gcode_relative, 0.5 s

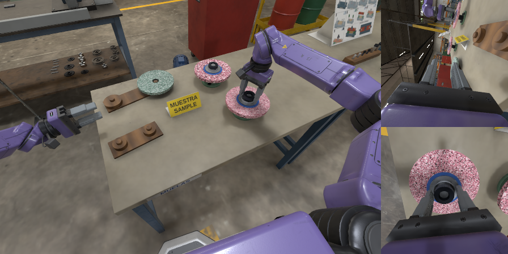R 556 -400 102, 0 0 -100, 89 46 0, 56. L 605 173 135, 25 -97 0, 0 0 -100, 36. Base. Head -17 52. Camera 122 -22 570, 59 -18 -79, -29 -96 0

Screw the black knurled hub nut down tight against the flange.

T1 G91 G1 X0.1 Y-0.1 Z0.4 A0.0 B0.0 C-10.8 S18.8
